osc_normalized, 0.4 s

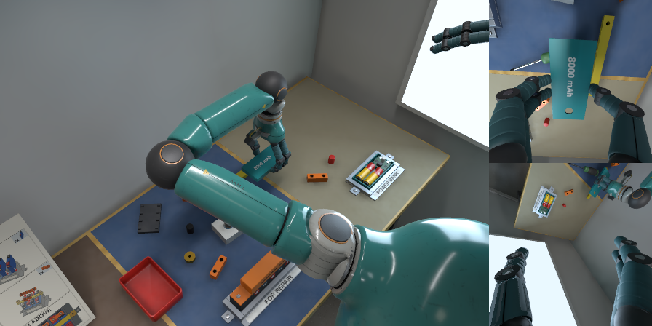R 371 -21 1291, 43 37 -82, 3 91 42, 126, tips 0 -75 146, 12 74 147, -12 74 147. L 426 347 923, -1 0 -100, 65 76 0, 53, tips 0 35 145, 12 -35 147, -12 -35 147. Base. Camera -329 355 1766, 66 4 -75, 7 -100 0

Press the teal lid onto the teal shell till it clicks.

[0.000, 0.000, 0.000, 0.000, 0.000, 0.000, -1.00, 0.000, 0.000, 0.000, 0.000, 0.000, 0.000, 0.000, 0.000, 0.000, 0.262, -0.660, -0.033, 0.000, 0.000, 0.000, 0.38, 0.000, 0.000, 0.000, 0.000, 0.000, 0.000, 0.000, 0.000, 0.000, 0.000, 0.000, 0.000]
